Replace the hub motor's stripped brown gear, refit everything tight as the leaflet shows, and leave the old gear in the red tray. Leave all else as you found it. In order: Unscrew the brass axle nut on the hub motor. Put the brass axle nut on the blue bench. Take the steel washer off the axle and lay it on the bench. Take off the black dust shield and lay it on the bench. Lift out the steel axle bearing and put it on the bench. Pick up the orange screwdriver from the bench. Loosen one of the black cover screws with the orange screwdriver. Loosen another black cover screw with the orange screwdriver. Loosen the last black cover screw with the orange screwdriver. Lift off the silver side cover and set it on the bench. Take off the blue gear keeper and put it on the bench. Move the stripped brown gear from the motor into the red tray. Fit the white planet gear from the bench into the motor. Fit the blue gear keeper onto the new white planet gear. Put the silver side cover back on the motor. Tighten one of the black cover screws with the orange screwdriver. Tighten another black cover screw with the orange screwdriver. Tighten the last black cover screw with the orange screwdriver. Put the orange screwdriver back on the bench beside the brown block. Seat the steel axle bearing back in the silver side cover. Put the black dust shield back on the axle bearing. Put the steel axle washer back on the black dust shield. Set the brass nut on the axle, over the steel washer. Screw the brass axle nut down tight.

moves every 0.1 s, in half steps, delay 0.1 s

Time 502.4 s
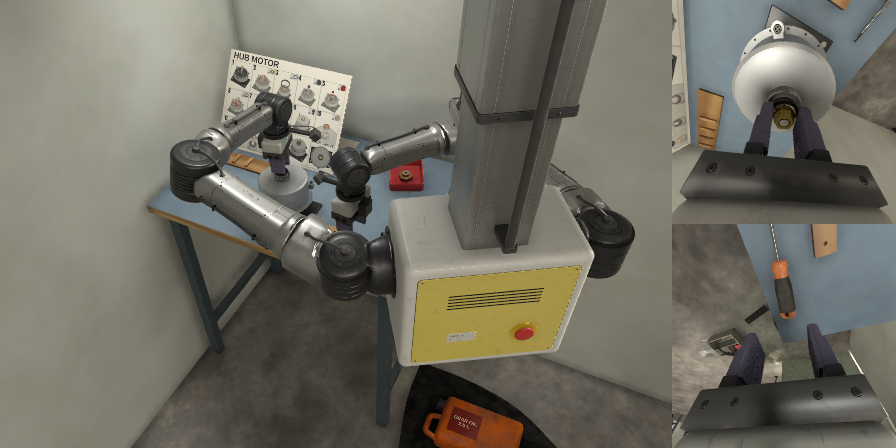C544 R500746503500600500553500585052e578696527 L454741558500600500500500400027e421682485

L500500500500428500500
L500500500500472500500
hold
hold
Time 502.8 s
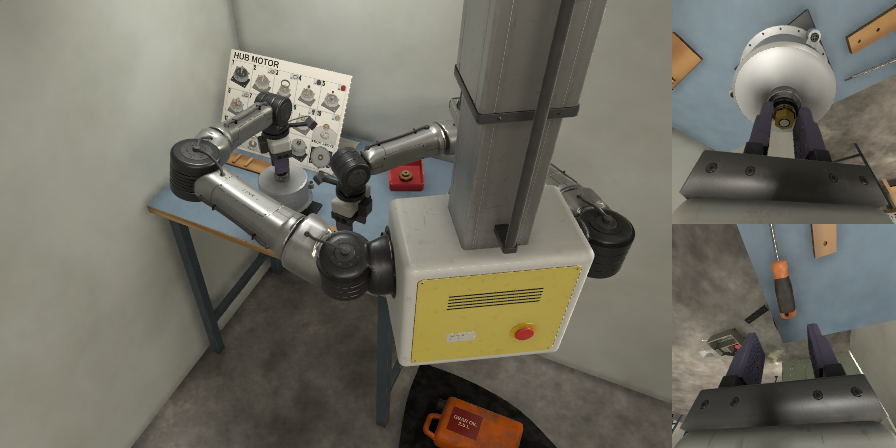C544 R500746503500600500553500585052e578696527 L454741558500600500532500405027e422682485

L500500500500502500473
hold
hold
hold
hold
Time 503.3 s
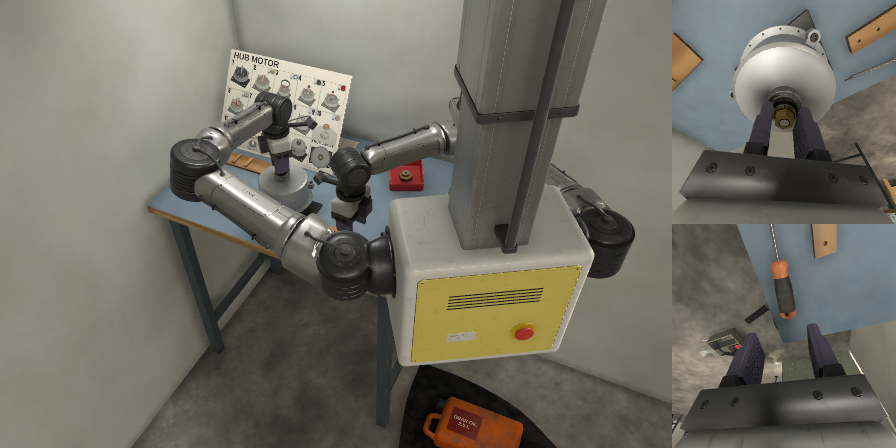C544 R500746503500600500553500585052e578696527 L454741558500600500531500405025e421682485

hold
hold
hold
L500502500500508500500
